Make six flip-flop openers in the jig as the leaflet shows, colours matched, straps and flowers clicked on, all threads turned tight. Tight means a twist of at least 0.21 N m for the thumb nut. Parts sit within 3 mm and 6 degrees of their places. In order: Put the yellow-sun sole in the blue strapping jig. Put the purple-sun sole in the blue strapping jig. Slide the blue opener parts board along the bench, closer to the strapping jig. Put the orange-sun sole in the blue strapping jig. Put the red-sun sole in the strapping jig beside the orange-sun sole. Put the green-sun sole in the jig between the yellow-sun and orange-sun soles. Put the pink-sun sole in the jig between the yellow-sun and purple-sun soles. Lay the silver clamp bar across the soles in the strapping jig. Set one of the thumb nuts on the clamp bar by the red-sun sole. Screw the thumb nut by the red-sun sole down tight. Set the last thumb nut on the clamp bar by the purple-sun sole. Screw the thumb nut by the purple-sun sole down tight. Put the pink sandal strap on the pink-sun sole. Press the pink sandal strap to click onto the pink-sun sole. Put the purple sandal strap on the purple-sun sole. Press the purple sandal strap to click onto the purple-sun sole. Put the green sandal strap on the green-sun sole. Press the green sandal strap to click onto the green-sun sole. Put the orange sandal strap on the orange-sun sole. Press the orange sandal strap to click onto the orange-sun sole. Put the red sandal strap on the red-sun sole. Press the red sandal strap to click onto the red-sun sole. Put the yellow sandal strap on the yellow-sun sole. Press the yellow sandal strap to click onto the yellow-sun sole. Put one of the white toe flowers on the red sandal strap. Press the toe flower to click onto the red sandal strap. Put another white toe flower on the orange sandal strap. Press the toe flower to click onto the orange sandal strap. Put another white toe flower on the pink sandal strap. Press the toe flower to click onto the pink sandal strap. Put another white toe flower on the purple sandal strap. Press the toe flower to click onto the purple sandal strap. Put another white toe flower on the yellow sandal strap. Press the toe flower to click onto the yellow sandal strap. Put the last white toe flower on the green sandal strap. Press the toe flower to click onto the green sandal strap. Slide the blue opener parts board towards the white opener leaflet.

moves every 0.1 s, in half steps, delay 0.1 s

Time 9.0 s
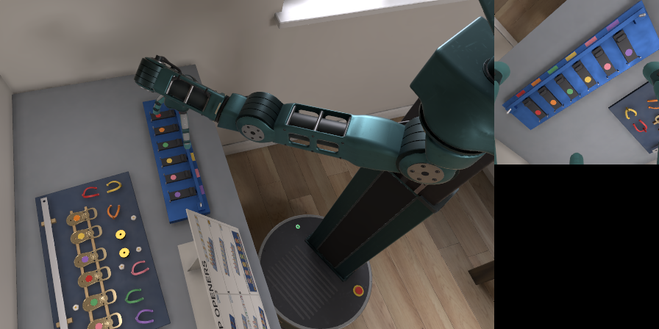C561 R476727405500600500424500435148t500416653i573542653m427542653e524671369

hold
R492510500498508508500t500506500i495497500m505497500
R480524500496522520500t500512500i490494500m510494500
R470540502492538530500t500511500i490494500m510494500
R462548502490552538500t500509500i491495500m509495500
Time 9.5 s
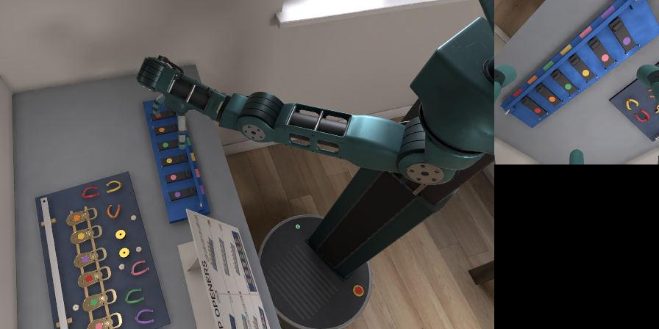C561 R473731405491600499418492443134t500425653i565538653m435538653e524672370

R464550500486562540500t500506500i491495500m509495500
R468546496484568536500t500505500i491495500m509495500
R474538492482572530500t500505500i491495500m509495500
R480530490480572524500t500507500i491495500m509495500
